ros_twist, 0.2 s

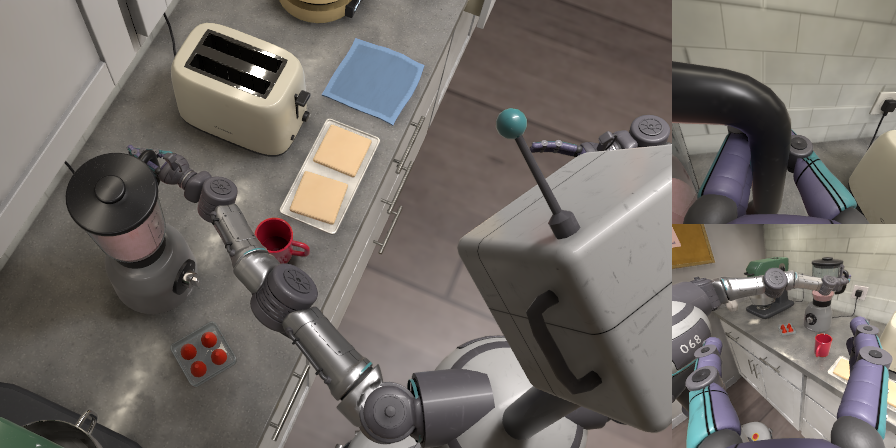R 356 -118 411, -22 97 -7, 97 22 5, 83, tips 0 -50 96, 8 49 97, -8 49 97. L 530 548 297, 67 74 0, 74 -67 0, 0, tips 0 -12 96, 8 -14 104, -8 -15 104. Camera -180 317 1519, 40 -7 -92, -11 -99 3

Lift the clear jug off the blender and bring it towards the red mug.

right_twist: {linear: {x: 0.000, y: 0.000, z: 0.000}, angular: {x: 0.00, y: 0.00, z: 0.00}}
right_gripper: {position: 0.083}
right_thumb: {thumb_x: 0.000, thumb_y: 0.000, thumb_z: 0.000}
right_index: {index_x: 0.000, index_y: 0.000, index_z: 0.000}
right_middle: {middle_x: 0.000, middle_y: 0.000, middle_z: 0.000}
left_twist: {linear: {x: -0.003, y: 0.003, z: 0.000}, angular: {x: 0.00, y: 0.00, z: 0.00}}
left_gripper: {position: 0.000}
left_thumb: {thumb_x: 0.000, thumb_y: 0.036, thumb_z: 0.014}
left_index: {index_x: 0.000, index_y: 0.212, index_z: -0.221}
left_middle: {middle_x: 0.000, middle_y: 0.208, middle_z: -0.220}
